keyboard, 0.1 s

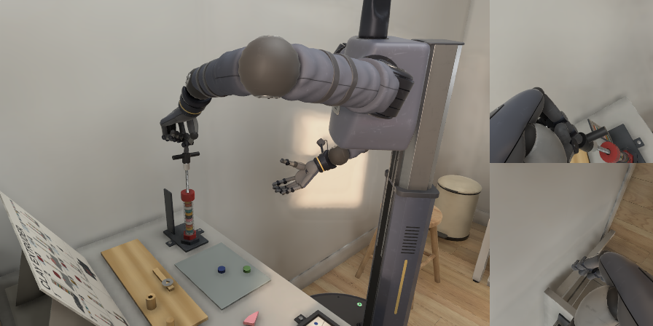R 127 542 1223, -97 -12 -22, -18 95 26, 96, tips 15 -12 123, 21 106 124, 4 106 125, -13 107 122, -28 104 102. L -164 342 934, -1 100 1, 71 2 -71, 0, tips 21 -43 81, 18 -42 122, 6 -43 74, -10 -40 67, -23 -38 60. Base. Camera 638, 0 38 93, 100 0 0

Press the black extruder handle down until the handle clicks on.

L> r3
